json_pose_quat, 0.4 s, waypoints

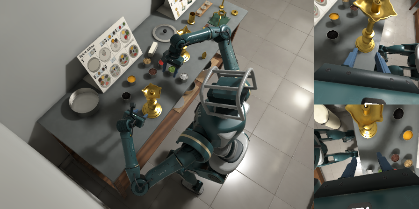R 397 -64 1059, -2 25 -97, 100 8 0, 59. L 395 202 967, 11 -73 -67, -99 -14 -1, 51. Base. Camera -21 667 2201, 27 -40 -88, -81 -59 2
{"right": {"position": [0.397, -0.064, 1.059], "rotation": [0.094, -0.672, -0.730, -0.088], "gripper": 0.059}, "left": {"position": [0.395, 0.202, 0.967], "rotation": [0.264, 0.689, -0.601, 0.307], "gripper": 0.051}, "base": [0.000, 0.000, 0.000]}

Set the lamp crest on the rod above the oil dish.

{"right": {"position": [0.384, -0.185, 1.013], "rotation": [0.034, -0.503, -0.864, -0.015]}, "left": {"position": [0.394, 0.202, 0.967]}}
